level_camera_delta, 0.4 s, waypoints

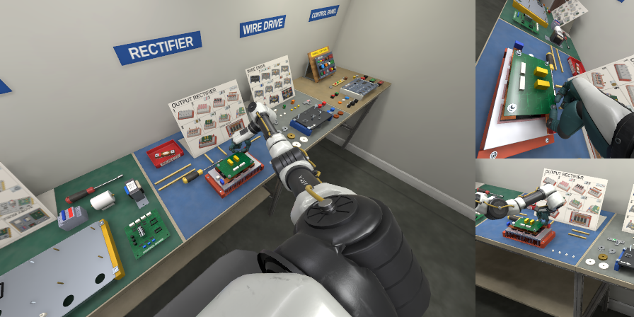R 6 619 598, -9 100 -2, -98 -9 -19, 6, tips 18 32 106, 18 62 107, 6 43 74, -10 40 66, -22 39 60. Base. Head -40 48. Camera 699, 0 74 67, 100 0 0

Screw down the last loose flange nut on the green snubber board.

R499501500500500500496t500500500i500493500m500500500r500500499l500500500 B500500500
